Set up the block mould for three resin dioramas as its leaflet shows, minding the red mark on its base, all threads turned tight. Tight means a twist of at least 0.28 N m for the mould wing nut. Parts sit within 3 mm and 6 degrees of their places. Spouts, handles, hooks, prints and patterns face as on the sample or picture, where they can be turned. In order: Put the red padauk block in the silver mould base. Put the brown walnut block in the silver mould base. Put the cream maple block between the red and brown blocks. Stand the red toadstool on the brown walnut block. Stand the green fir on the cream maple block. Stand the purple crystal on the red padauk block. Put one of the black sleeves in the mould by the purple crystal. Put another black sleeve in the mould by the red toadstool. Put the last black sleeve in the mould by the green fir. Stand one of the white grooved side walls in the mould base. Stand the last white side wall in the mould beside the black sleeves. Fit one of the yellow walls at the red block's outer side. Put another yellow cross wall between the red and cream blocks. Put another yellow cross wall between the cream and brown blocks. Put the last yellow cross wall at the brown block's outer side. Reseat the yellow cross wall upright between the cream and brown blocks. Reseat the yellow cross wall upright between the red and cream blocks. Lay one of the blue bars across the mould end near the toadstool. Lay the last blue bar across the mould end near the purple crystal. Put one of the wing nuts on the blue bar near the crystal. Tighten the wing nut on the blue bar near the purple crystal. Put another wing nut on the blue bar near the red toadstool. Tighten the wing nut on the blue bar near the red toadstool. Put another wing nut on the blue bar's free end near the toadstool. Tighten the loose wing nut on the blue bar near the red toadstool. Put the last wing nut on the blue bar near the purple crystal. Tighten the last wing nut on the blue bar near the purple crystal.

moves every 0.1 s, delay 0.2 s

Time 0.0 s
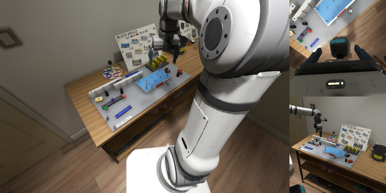C551 R522586377500600500600500509110e530513286

hold
B500500497
B500500489
B500500476
R501500500 B500500460
B500500444
R501500500 B500499430
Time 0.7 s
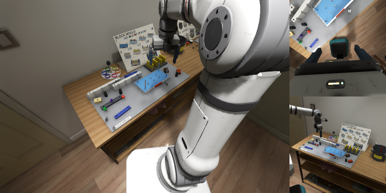C551 R522586377500600500600500509110e530513286

R501500500 B499499419
B500498407
R501500500 B500497397
B500498391
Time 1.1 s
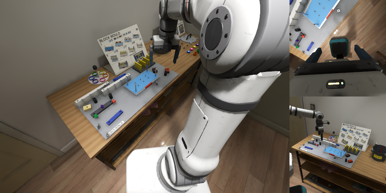C551 R522586377500600501600500509110e531513286

R500500500 B499497387
R500499499 B501494387
B501494388
R500500501500501500500 B498496392
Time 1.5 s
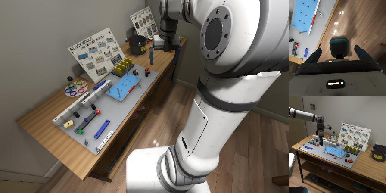C551 R522585377501600501600499509110e530512286

B500491402
R502501502 B500489416
B497492426
B497489437
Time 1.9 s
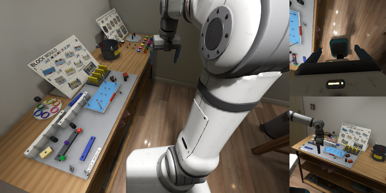C551 R522586377500600500600500508110e529513284

R501500501500499500500 B497487452
B495488463
B496487474
R500500500 B500485481
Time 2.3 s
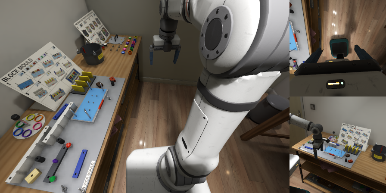C551 R522586377500600500600500509110e530513286

B508485481
R499500500 B517485479
B527486482
B534487481
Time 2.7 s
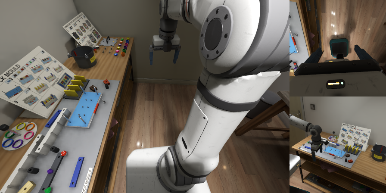C551 R522585377500600501600500509110e530513286

B540487475
B544487470
B546487466
B548487463
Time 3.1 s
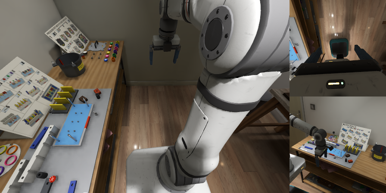C551 R522586377500600501600500509110e530513285

B547486462
B544486464
B539485469
B533485476
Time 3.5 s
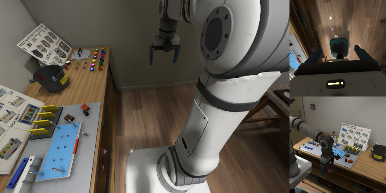C551 R522586377500600500600500509110e530513285

B526484485
R499500499 B518483492
B509482502
B504482510
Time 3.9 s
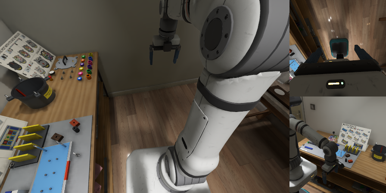C551 R522586377500600500600500509110e530513284

B502482514
B503482521
B504482529
B506482539
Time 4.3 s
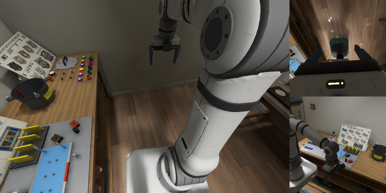C551 R522586377500600501600500509110e530513285

R499500500 B507483551
B508483563
B508483575
R499500500 B508484585
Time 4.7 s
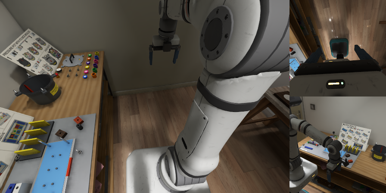C551 R521586377500600501600500509110e531513285

B509485593
B510486601
R500500501500499500500 B511486611
R499500500 B511487620
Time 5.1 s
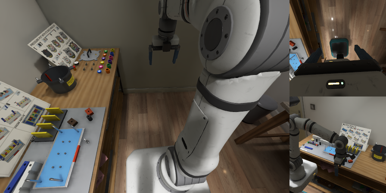C551 R521586377500600501600500509110e530513285

B511489627
B510490634
B510492637
B511495640
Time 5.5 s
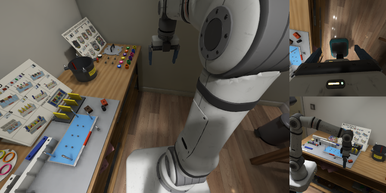C551 R521586377500600501599500510110e530513285

R498500501 B511495644
B510496645
B511500641
B511502638
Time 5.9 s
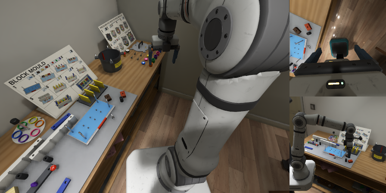C551 R521585377500600501599500510110e529513286

B510502635
B511506626
B513509616
B510505607
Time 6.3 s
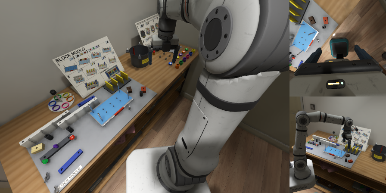C551 R520585377500600501599500510110e529513286

B511508599
B512512585
R495504504 B506507573
B505509568
